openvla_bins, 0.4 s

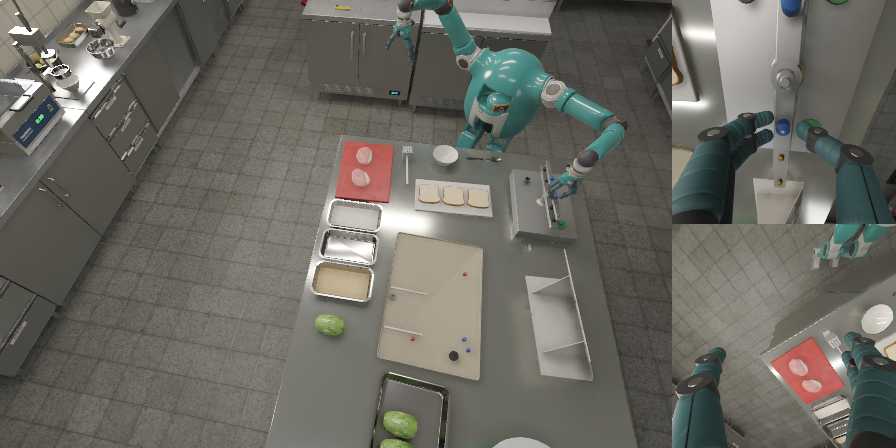R 315 -851 1821, 3 53 85, 76 54 -37, 126, tips 0 -75 146, 12 74 147, -12 74 147. L 1001 -129 1661, -3 57 82, 99 14 -6, 24, tips 0 22 146, 12 -19 146, -12 -19 147. Base. Camera 1540, -3 -53 -85

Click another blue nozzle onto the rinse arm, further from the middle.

128 128 128 128 128 128 255 128 128 128 128 128 128 128 128 128 128 125 123 128 128 128 55 128 128 128 128 128 128 128 128 128 128 128 128
